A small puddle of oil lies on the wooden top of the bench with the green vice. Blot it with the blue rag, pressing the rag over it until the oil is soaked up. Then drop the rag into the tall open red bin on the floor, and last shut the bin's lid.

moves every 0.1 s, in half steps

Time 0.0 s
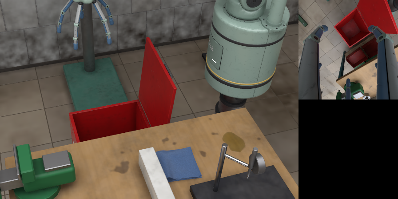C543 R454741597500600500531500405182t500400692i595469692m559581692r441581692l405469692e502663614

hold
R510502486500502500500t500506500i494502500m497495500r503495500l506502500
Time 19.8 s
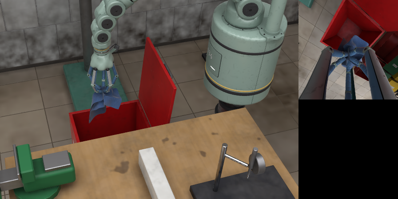C543 R464822608500600500500500400006t500491691i510497689m504505688r493510689l489496688e499702618

R498550500e500550500
R498544500e502546500
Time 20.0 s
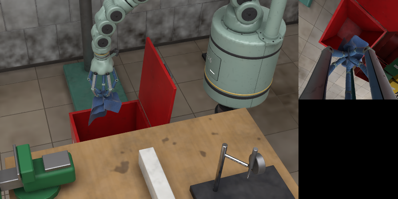C543 R464827608500600500500500400006t500491691i510497689m504505688r493510689l489496688e498708618

R500544500e502546500
R500544500e502544500
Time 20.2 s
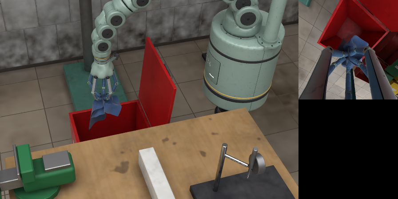C543 R464831608500600500500500400006t500491691i510497689m504505688r493510689l489496688e499713618

R500534500e502536498
R500518500e500518498
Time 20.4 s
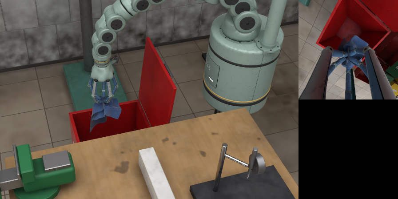C543 R464835608500600499500499400006t500491691i510497689m504505688r493510689l489496688e499717618

Re504506502
hold
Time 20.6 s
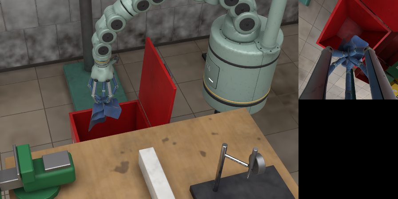C543 R464835609499600500500500400006t500491691i510497689m504505688r493510689l489496688e499717618

hold
hold
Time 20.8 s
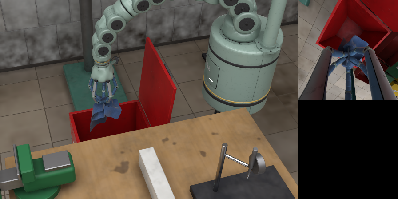C543 R464835608500600500500500400006t500491691i510497689m504505688r493510689l489496688e499718618

hold
Rt500508494i488504494m495493497r506492495l505502498
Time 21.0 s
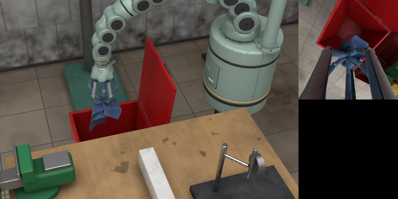C543 R464835608500600500500500400007t500491691i510497689m504506688r493510689l488496688e499718618

Rt500488501i511497501m508511503r493510502l488496503
Rt500479505m511515506
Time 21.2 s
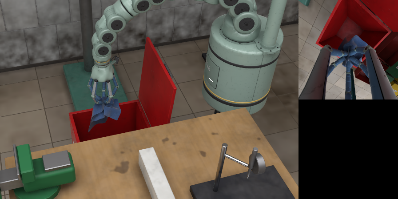C543 R464835608500600500500500400017t500485690i514495689m507510689r490514690l483494690e499718618

Rt500479505i511496501m511515506
Rt500479503i513496501m511516504
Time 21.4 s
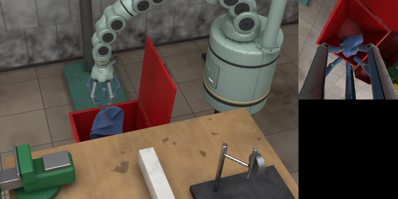C543 R464835608500600500500500400041t500469695i522493691m515521694r486519691l477493691e499718618

Rt500478502i513496501m512516503
Rt500478502i511496501m512516503
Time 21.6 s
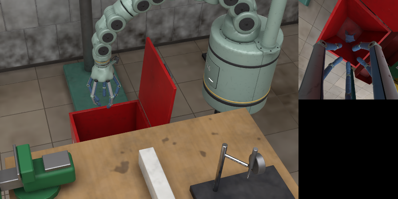C543 R464835608500600500500500400060t500454696i531490691m523532696r486520691l477492691e499718618

Rt500478500m512516501
Rt500478498m512516500
